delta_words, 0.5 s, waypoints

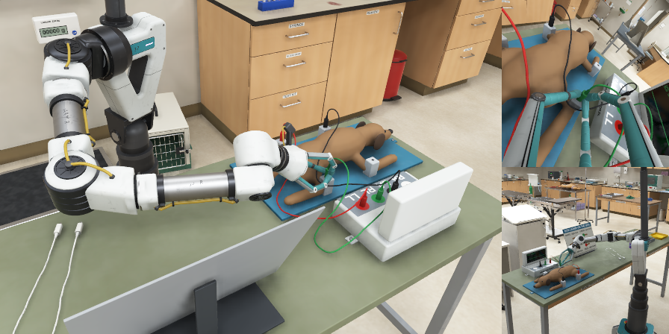R 223 648 876, 70 53 48, 62 -10 -78, 5, tips 0 -15 199, 2 4 196, -6 3 197. Base. Camera 728, 2 59 81, 100 -3 0

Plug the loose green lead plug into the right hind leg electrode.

R left 2 down 14 tipleft 1 open 4t500497500i501501500m499501500 B500499500
